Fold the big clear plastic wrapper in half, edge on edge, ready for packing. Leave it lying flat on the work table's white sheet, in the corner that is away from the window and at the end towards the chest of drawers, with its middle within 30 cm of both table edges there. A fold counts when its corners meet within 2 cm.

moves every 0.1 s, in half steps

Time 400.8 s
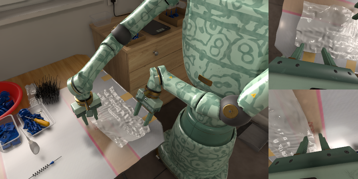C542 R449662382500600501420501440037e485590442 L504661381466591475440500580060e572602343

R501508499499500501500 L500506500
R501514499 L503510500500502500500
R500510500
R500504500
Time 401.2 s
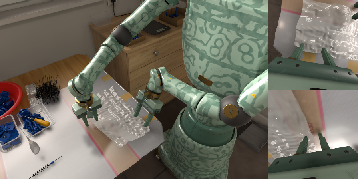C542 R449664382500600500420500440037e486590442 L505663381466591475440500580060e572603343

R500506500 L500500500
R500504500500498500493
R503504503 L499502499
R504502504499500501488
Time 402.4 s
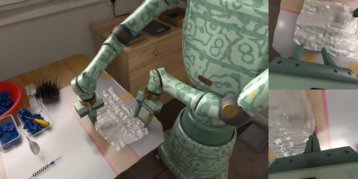C542 R451664384499600500420499440002e486591445 L504664381466591475440500580060e572602343

L500500500
R504504504
hold
L500500500
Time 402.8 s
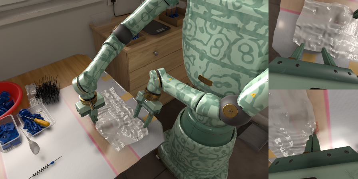C542 R452664384499600499420499440002e486591446 L504664381466591475440500580060e572602343

hold
L500500500
R503502503
R504494504497500503500
R506482503493500507500
R509464505491500513500
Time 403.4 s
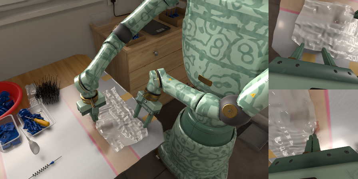C542 R453662385497600497420496440002e486591450 L504664381466591475440500580060e572602343

R512450508485502519500
R516444512483500522500
R522444517481500524500
R529448521480500525500
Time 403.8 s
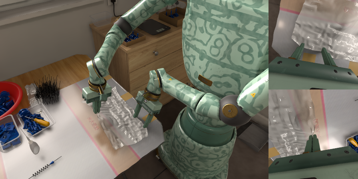C542 R456651387480597485423475442002e487589465 L504664381466591475440500580060e572602343

R535456527481500526500
R541464529483500525500
R544472532483500522500
R547484535485500516500
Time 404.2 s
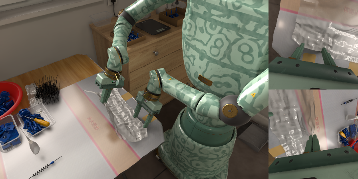C542 R464642394462588472429453447002e491586481 L504664381466591475440500580060e572602343

R550498537491498510500
R550514537
R548528536
R545538533500498500500
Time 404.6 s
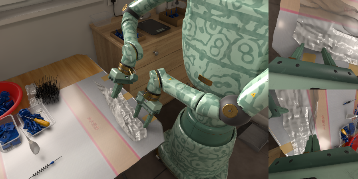C542 R475645402459585468432448449002e496584490 L504664381466591475440500580060e572602343

R540542531
R534544525
R528544520503500497500
R522538515
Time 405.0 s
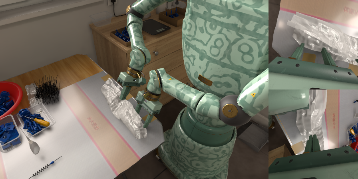C542 R483655407459586468432448448002e501585494 L504664381466591475440500580060e572602343

R516534512503500497500
R513526509
R507516507501500499500
R503506503
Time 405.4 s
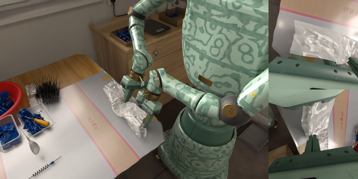C542 R485661409461587469431450447002e503587494 L504664381466591475440500580060e572602343

hold
hold
hold
L501494501
L503488500499500501495
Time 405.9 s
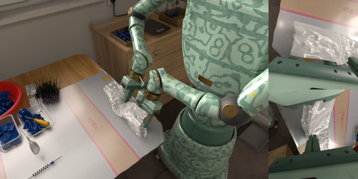C542 R486661410461587470431450447002e503587494 L504664381466591475440500580060e572602343

L503482500499504504500
L500482497496510507500
L495486490492516512497
L490490488491522513495
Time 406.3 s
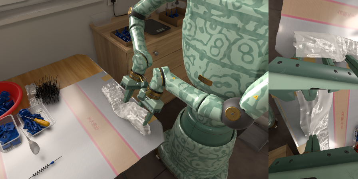C542 R485661410461587470431450447002e503587494 L504660380459588475446499584052e573603340

L490496488491522513500
L490500488494518513500
L494504492495512509500
L498502496499508504500
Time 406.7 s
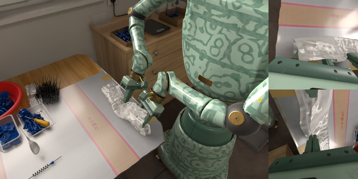C542 R485661410461587470431450447002e503587494 L502660378448582476458500591050e573602334

L500502497
L500500500500500500500
hold
hold
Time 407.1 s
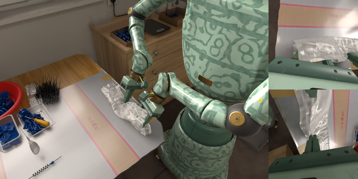C542 R485661410461587470431450447002e503587494 L502660378448582477460500592050e573601334

hold
L504500501500496500500
L509502505500492500500
L513502509499488501500e504508517
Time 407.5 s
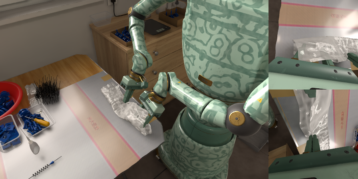C542 R485661410461587470431450447002e503587494 L502661378448582476457500590050e574602335

L517504511499486501500e505510521
L517508511500486500500
L512510508500490500500
L506510503
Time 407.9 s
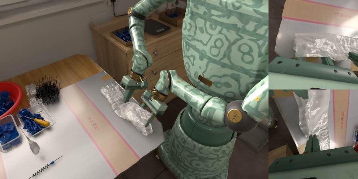C542 R485661410461587470431450447002e503587494 L506662380451582470449500586050e575604339

L503508500500498500500
hold
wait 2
L500500500
hold
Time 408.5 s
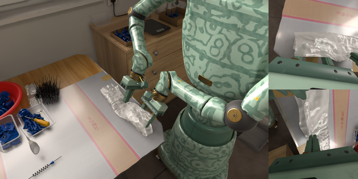C542 R485661410461587470431450447002e503587494 L506664380451582470448500585050e576605340

L497500500
hold
L500500500
hold
L500502500
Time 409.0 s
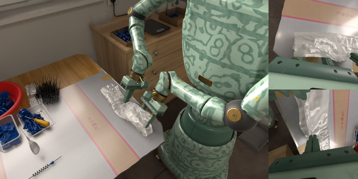C542 R485661410461587470431450447002e503587494 L506664380451582470448500585050e575604340

hold
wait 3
L499500499
L499502499
hold
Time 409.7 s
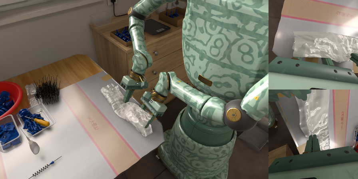C542 R485661410461587470431450447002e503587494 L505664380451582470448500585050e575604340

hold
hold
L501502499
hold
hold
L499502499
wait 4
L500502500500498500500
L499502501500496500500
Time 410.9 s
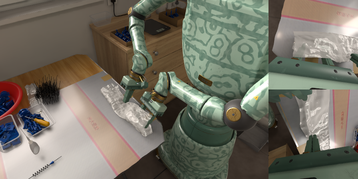C542 R486661410461587470431450447002e503587494 L505664380451582469447500585050e575604341

L497502503500492500500
L496504504500490500500
L497502506500490500500
L499502504501492499500
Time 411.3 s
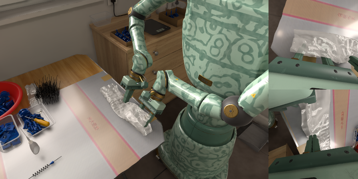C542 R486661410461587470431450447002e503587494 L504664381453581466441500581050e575605344

hold
L500504500500498500500
L500504500500498500500
hold
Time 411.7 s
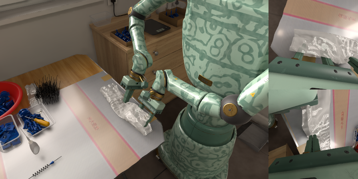C542 R486661410461587470431450447002e503587494 L504664381454581465440500580050e575605346

hold
R501498496500502500500
R502498491500506500500
R501496490500510500500
R500496492500508500500
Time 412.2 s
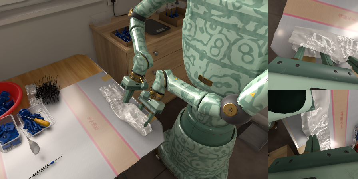C542 R486660408459587471429450450002e504589492 L504664381454581465440500580050e575605346

R503498494500504500500
hold
R500500500
hold
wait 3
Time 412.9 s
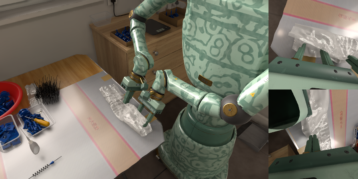C542 R486660407459587472428450451002e504590492 L504664381454581465440500580050e575605346

R500500500499498501500
hold
R499500501501498501500
hold
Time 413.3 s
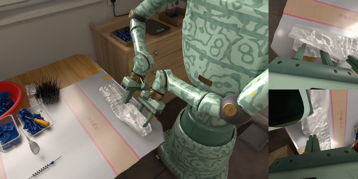C542 R486660408459586472429450450002e504590492 L504664381454581465440500580050e575605346

R500500500
hold
L501502501
L506492505
L512478508503500497503
L516462512505500494500
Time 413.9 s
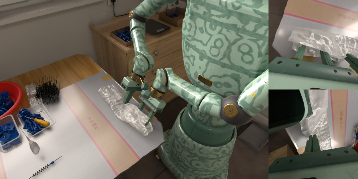C542 R486661408459586472429450450002e504590492 L505662382455582466440500580051e576605346

L519452515508500488507
L519450512513498482500e504502504
L516452509517498475506e499500507
L513452509520500472500e496500513
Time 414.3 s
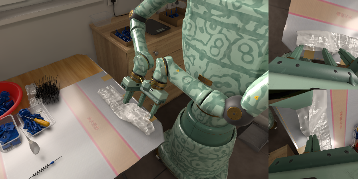C542 R486660408459586472429450450002e504590492 L509651385466590474440500580064e577606346

L510452509520500472505e489494512
L506456505519500474500e479486505
L497460497519500474505e470480497
L478470483517500478500e464474495
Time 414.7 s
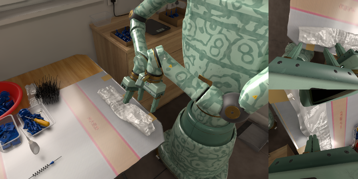C542 R486660408459586472429450450002e504590492 L510642386485598489440500580074e573604347

L459480471515500481504e460468493
L447490460512500484500
L443498456509500487500
L454500464507500493500
